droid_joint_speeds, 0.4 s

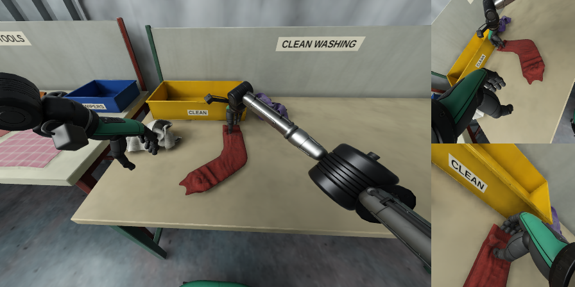R joints 80 7 -57 55 34 -72 39, 712 -31 840, -4 0 -100, 100 3 -4, 48, tips 15 15 125, 21 79 126, 4 78 126, -12 79 122, -27 81 109. L joints 110 88 -88 137 87 -62 19, 418 211 952, -1 0 -100, -83 55 0, 48, tips 15 -15 125, 21 -79 125, 4 -78 125, -13 -79 122, -27 -81 109. Torso joints 184. Base. Head 3 32. Camera 177 5 1234, 73 4 -68, 5 -100 -1

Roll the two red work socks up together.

[0.00, -0.02, 0.00, -0.04, 0.01, 0.00, -0.02, 0.57, 0.000, 0.015, 0.000, 0.002, -0.016, 0.000, 0.000, -0.014, -0.001, -0.001, -0.013, 0.000, 0.000, -0.013, 0.000, 0.00, 0.00, 0.00, 0.00, 0.00, 0.00, 0.00, 0.49, 0.000, 0.000, 0.000, 0.000, 0.000, 0.000, 0.000, 0.000, 0.000, 0.000, 0.000, 0.000, 0.000, 0.000, 0.000, 0.000, 0.000, 0.000, 0.000, 0.00, 0.00]
